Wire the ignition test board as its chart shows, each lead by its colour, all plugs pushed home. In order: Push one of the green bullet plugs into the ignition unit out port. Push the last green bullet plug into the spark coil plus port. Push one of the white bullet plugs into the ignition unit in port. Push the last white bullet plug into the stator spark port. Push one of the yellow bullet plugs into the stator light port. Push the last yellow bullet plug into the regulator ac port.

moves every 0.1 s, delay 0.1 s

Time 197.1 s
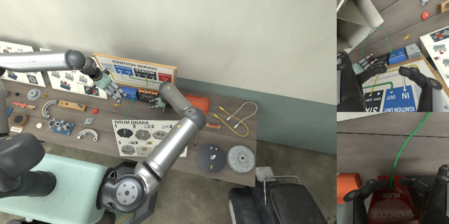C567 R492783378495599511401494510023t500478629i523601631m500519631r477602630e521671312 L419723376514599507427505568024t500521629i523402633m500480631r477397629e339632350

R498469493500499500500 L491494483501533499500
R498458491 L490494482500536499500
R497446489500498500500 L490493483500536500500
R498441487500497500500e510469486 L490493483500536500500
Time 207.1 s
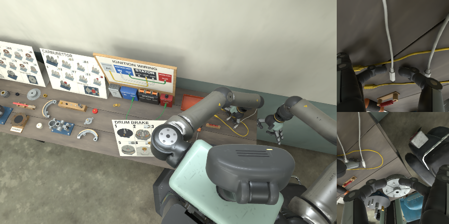C567 R638763330493599486573495432023t500478629i523601631m500519631r477602630e653652277 L604801362483599499549508413022t500520627i523402633m500481631r477397629e556687346

L495503500t500499502m500504500
L493503499t500497502m500505500
Lm500505500
Lt500497502m500505500
Lm500505500
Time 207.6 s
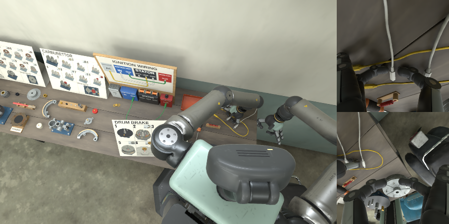C567 R639763330493599486573495432023t500478629i523601631m500519631r477602630e653652277 L604802362483599499549508413016t500518627i523402633m500484631r477397629e556687347

Lt500498502m500505500
Lt500498501m500505500
Lt500501500m500503498
Lt500497498i500498499m500508495r500505504
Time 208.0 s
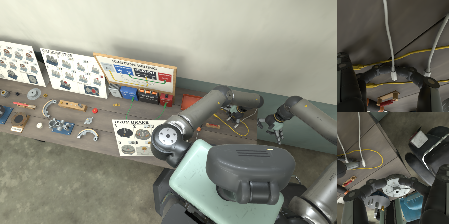C567 R639763330493599486573495432023t500478629i523601631m500519631r477602630e653652277 L604801362483599499549508413009t500516628i523402633m500489631r477397629e556687347

Lt500493497i500502501m500513492r500506505
L495500500t500492497i500505504m500513492r500506505
L494488501t500491498i500506505m500512493r500506505
R497500500 L492474502i500506505m500513492r500506505
